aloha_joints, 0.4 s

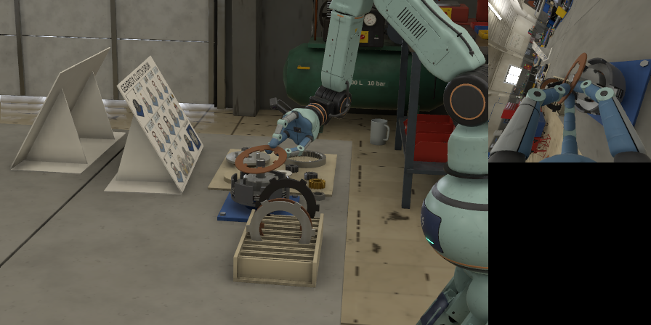R joints 39 34 129 89 80 11, 415 -55 134, 62 74 -26, -17 -20 -96, 7, tips 0 -7 146, 12 7 148, -12 7 147. Torso joints 271. Base. Camera 548 1740 644, -3 -96 -29, -100 3 1
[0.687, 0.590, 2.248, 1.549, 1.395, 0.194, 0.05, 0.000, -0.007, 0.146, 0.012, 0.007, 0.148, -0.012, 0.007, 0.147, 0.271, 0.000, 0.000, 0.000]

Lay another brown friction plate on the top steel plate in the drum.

[0.686, 0.605, 2.247, 1.552, 1.392, 0.179, 0.00, 0.000, 0.006, 0.139, 0.008, -0.003, 0.144, -0.008, -0.003, 0.143, 0.271, 0.000, 0.000, 0.000]
